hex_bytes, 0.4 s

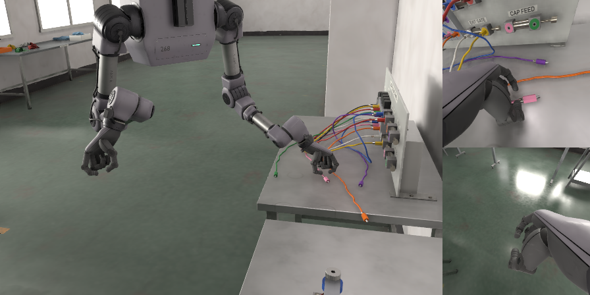R -359 492 1118, 23 84 -48, -94 33 13, 12, tips 15 28 108, 23 65 109, 5 43 74, -11 40 66, -27 38 60. L 378 692 1499, 7 94 -34, -94 -5 -34, 10, tips 15 -29 108, 22 -65 109, 5 -43 74, -11 -40 67, -27 -38 60. Base. Camera 710, -1 35 94, 100 4 0

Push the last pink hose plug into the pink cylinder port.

800800800800800800E138008008008008008008008008008008008008008008007DC7FF9077F17FB826E36800800800800800800800800800800800800800800800800800800
